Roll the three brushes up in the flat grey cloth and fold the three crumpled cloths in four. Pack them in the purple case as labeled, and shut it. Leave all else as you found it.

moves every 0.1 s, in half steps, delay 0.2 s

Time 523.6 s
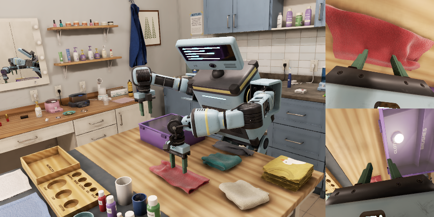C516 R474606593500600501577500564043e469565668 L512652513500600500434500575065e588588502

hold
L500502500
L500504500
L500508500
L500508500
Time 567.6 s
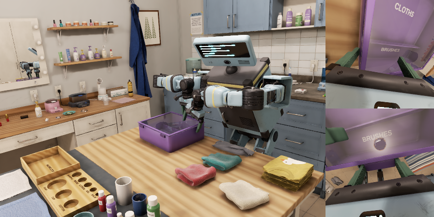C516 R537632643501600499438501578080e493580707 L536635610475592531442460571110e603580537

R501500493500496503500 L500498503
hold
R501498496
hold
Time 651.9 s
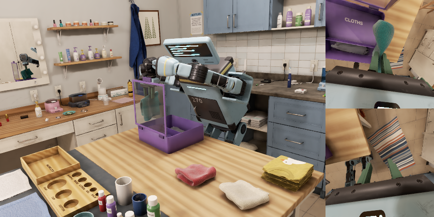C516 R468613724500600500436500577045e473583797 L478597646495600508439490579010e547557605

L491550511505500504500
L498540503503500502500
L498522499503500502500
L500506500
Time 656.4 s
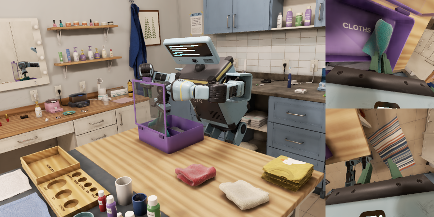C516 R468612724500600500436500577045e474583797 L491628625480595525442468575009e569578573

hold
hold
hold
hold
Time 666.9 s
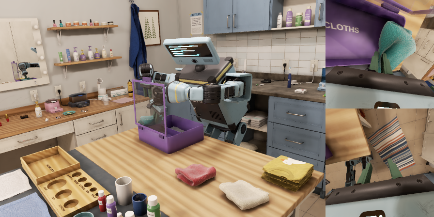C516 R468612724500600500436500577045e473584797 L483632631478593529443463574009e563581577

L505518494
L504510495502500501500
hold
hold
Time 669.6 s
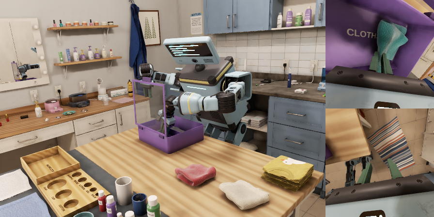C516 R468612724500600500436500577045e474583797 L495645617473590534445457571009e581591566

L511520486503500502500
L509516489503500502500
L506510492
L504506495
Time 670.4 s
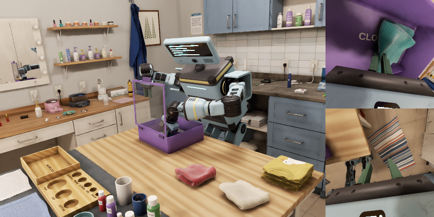C516 R468612724500600500436500577045e474583797 L498650613472589537446454570009e585594565

L500502500502500501509
L500504500500500500523
hold
L500502500
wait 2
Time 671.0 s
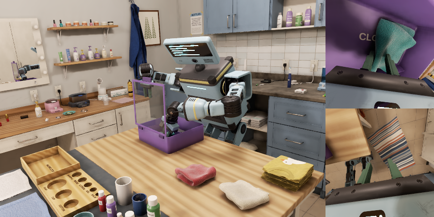C516 R468612724500600500436500577045e474583797 L498651613472589536446454570032e585594565

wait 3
L502492497
L506484492
L509474489498500499500
L510468487498500499503e509476495
L510464487497500498500
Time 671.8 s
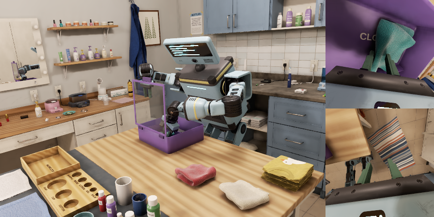C516 R468613724500600500436500577045e474583797 L498649612472589537446454570032e586594564

L511462489495500496500
L509460492492500494500
L508462493490500490504
L506462495487500490500
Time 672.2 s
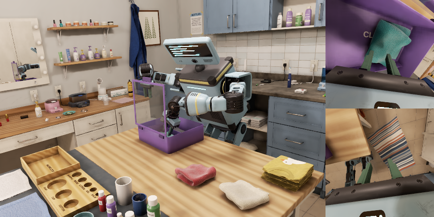C516 R468612724500600500436500577045e474584797 L501642609473590534445456571035e588589563

L505464496487500490500
L505470496491500493500
L504478498494500495500
L501488498
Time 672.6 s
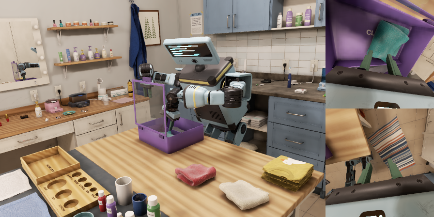C516 R468612724500600500436500577045e473583797 L502634608479594527442466574039e585582565

hold
L500500500
hold
hold
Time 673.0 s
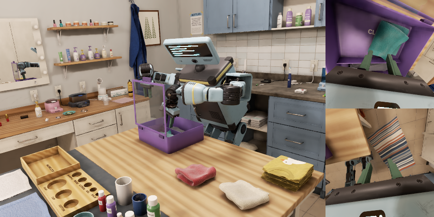C516 R468613724500600500436500577045e473584797 L503630608482595524442470575039e584580565

L498504509497500498500
L498508519494500495496
L497512530491500493500e468486516
L493516538489500491496e458484521
L494516541487500490500e452482526
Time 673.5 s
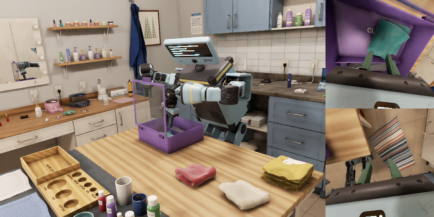C516 R468612724500600500436500577045e474584797 L502632611484596521441473576035e582579566

L495518542487500490497
L495516542487500490500
L495516542487500490500
L496520538487500490500
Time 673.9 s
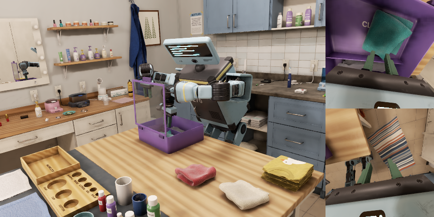C516 R468613724500600500436500577045e474583797 L501635619491599512440485578028e573576571

L497526533489500491500
L501532528492500494500
L503536522494500495497
L502532517495500496500
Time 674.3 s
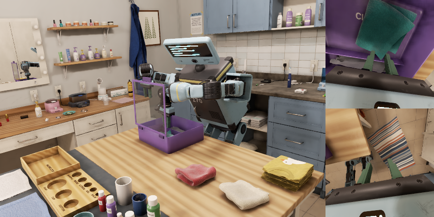C516 R468612724500600500436500577045e473583797 L500640627498600503439496579028e563575578

L501524511497500498500
L501512506
hold
L500500500
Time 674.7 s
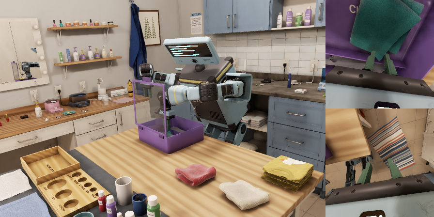C516 R468613724500600500436500577045e473583797 L501646631500600500439500579025e559578581

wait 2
L503518500
L504534498
L504542498e497518500
L503538500e496516502
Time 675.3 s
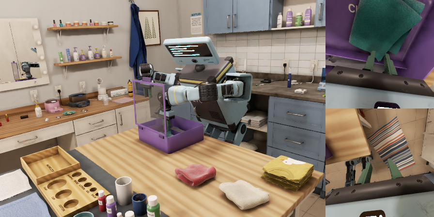C516 R468612724500600500436500577045e474583797 L501648631500600500439500579025e559579581

L503524500e501508498
hold
hold
hold
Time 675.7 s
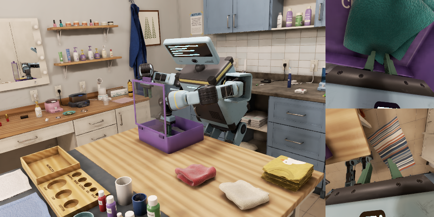C516 R468612724500600500436500577045e474583797 L502655630500600500439500579025e559582581

hold
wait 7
L502504501500500497495
hold
hold
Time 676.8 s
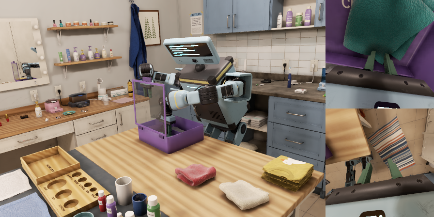C516 R468612724500600500436500577045e474583797 L502655630500600500439500579025e559582581

L501504498500500500500
L501504498500500500494
hold
L500502500501500498494
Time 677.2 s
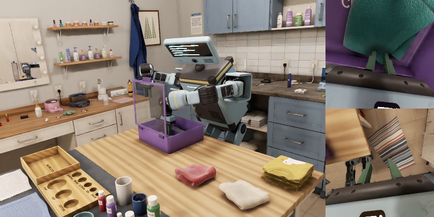C516 R468612724500600500436500577045e474583797 L502655631500600500439500579016e559582581

L500504500
L500504497500500500497
hold
hold
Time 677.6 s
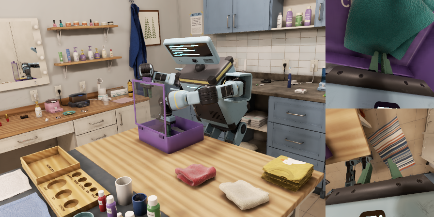C516 R468612724500600500436500577045e474583797 L502655631500600501439500579005e559582581

hold
L500504500
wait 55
L501504498498500499497
hold
hold
hold
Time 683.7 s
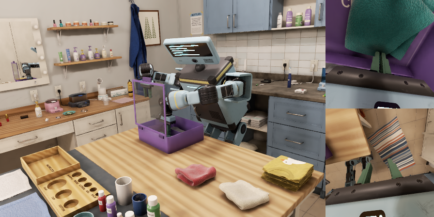C516 R468612724500600500436500577045e474583797 L502655631500600500439500579003e559582581

hold
L497498500502498501500
L494496501
L490492500504496501500
L489486501504496501500
L488484503503494502500
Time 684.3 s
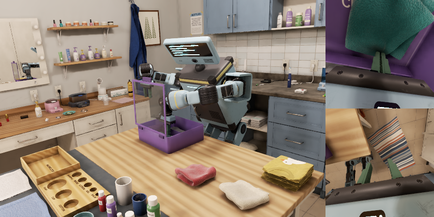C516 R468612724500600500436500577045e474583797 L502655631499600500438499578003e559582581

L486486505504492505500
L484490505505488504500
L482494507506486505500
L481496508506484505500
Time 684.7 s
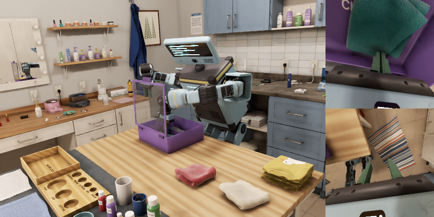C516 R468612724500600500436500577045e474583797 L499651631497600504434495575003e559581581

L481498508505484506500
L480500510504486505500
L478502508504486505500
L479502507504486505500
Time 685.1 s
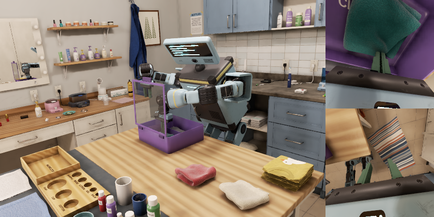C516 R468612724500600500436500577045e474583797 L495651633494600507427491568003e558582581

L481504505504488505500
L484504505505490504500
L489502504503492502500
L493500502
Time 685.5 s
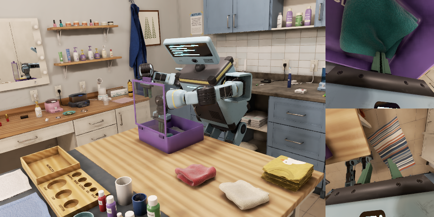C516 R468612724500600500436500577045e474583797 L491651634490599508421487560003e557583583

hold
hold
L500502500
hold
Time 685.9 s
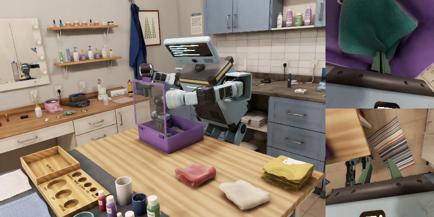C516 R468612724500600500436500577045e474583797 L489651635488599509419485557003e556584583

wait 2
L496502499499498502517
L493504499
hold
L498504499
hold
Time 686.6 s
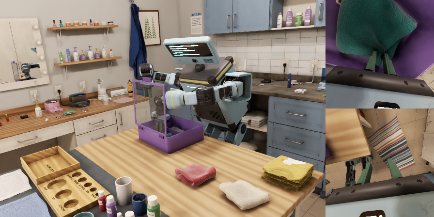C516 R468612724500600500436500577045e474583797 L488652635487599509419485556020e556584583

hold
L500500500
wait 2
L501490498500502500500e499488502
L502478497500504500503
L503464492500506500500
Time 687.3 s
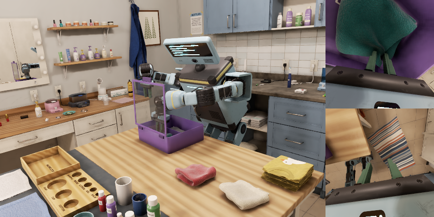C516 R468612724500600500436500577045e474583797 L488652635487599509419485556020e556584584

L506454489500506500506
L509452485500508500500
L510456480498508499504
L512458474498510499500
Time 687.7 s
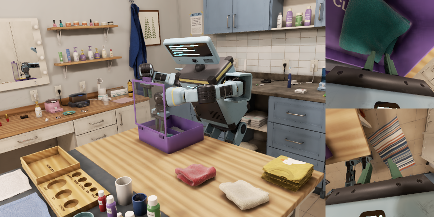C516 R468612724500600500436500577045e474583797 L489645633488599509421485559027e557580582

L514460473500510500504
L514460468500510500500e526476482
L514462468500510500503
L514462468500510500500
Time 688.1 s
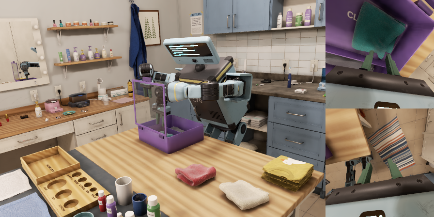C516 R468613724500600500436500577045e474583797 L492636628488599509425485565035e562576579

L513464470500508500500
L510468475500506500500
L508478483500506497500
L503488492
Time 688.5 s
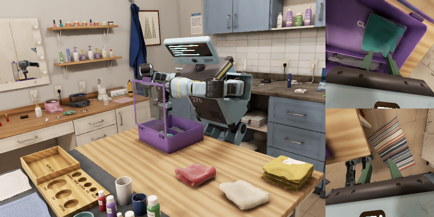C516 R468613724500600500436500577045e474583797 L494627621489599510430485570038e567572576

L501496498500500500503
hold
hold
hold
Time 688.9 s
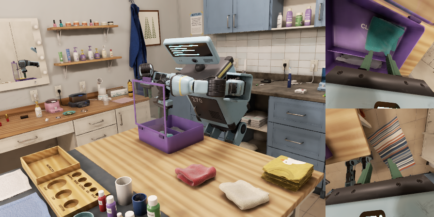C516 R468613724500600500436500577045e474583797 L496624619490599511432485572041e568571575

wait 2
L513498483500502500500
L528496464500504500503
L546492444500506500500
L557488433500508500503e571498464
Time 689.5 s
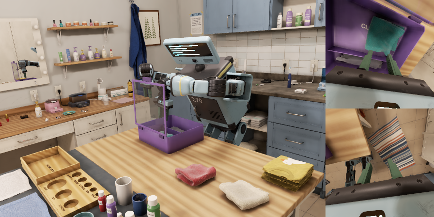C516 R468613724500600500436500577045e474583797 L497624617490599511432485572041e572571572

L562488427500508500500e577496466
L563488425500508500500e579498470
L562492424498508499500
L560494425500506500504
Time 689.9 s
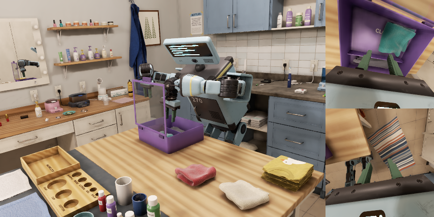C516 R468613724500600500436500577045e474583797 L508622604490599511436485575046e584571567

L562498427
L562502427502500501500
L562506424502498501500
L559508424503496500500e572510495
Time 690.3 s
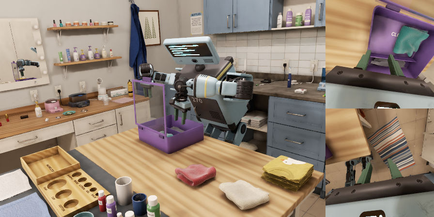C516 R468612724500600500436500577045e474583797 L523621586490599512439484578050e605575561

L559512424504496501500e570510498
L556514424503498502503
L556520424502498501500
L552526426502498501500
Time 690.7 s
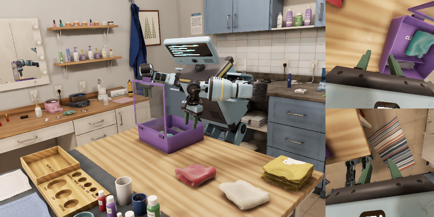C516 R468612724500600500436500577045e474583797 L534622571489598514438482576050e617577560

L548534425
L543540425502500501500
L540544425
L538544428e522510504
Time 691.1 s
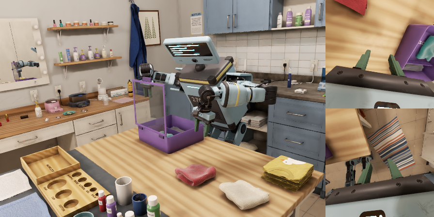C516 R468613724500600500436500577045e474583797 L545628555487598516437480575053e628581560

L531538440502500501500
L523528457
L512516479
hold
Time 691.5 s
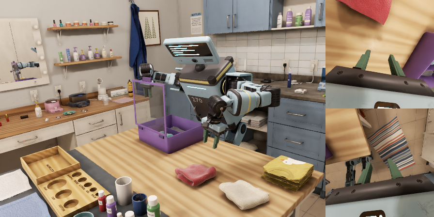C516 R468612724500600500436500577045e474583797 L554637540486598517438478575053e632584561

hold
hold
hold
B502502500
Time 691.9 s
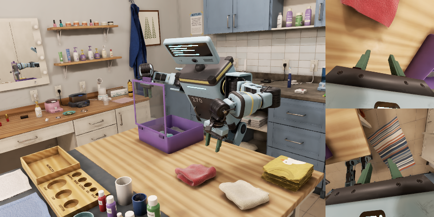C516 R468612724500600500436500577045e474583797 L555639537486598517438478575053e633585561

B508507498
B517515496
L499504494 B526522494
B533527493
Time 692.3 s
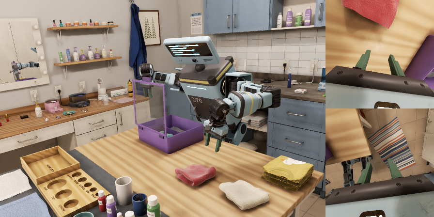C516 R468612722500600500436500577045e474583793 L554638534486598517438478576053e631585556

B536531492
B537532492
B536531492
B533528493
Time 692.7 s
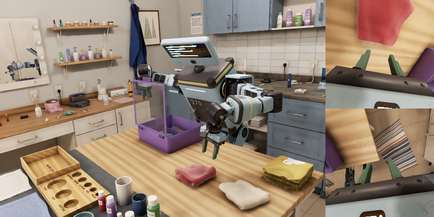C516 R465613706500600500438500578045e473583781 L547639517487598517440478577053e626585542

B527523494
B519516496
B510509498
hold
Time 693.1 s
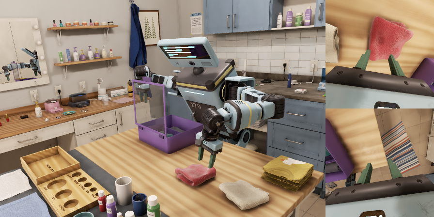C516 R462613691500600500439500579045e471583765 L540639500487598518441478578053e620585522

hold
hold
hold
hold
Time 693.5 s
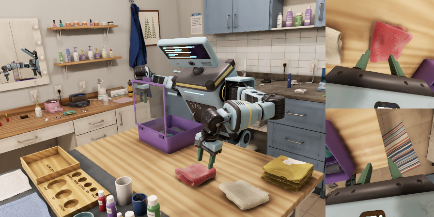C516 R462612690500600500439500580045e471583762 L540639499487598518441478578053e619585519

hold
hold
L498510499
L498522496498498499500
L498534493497498498500
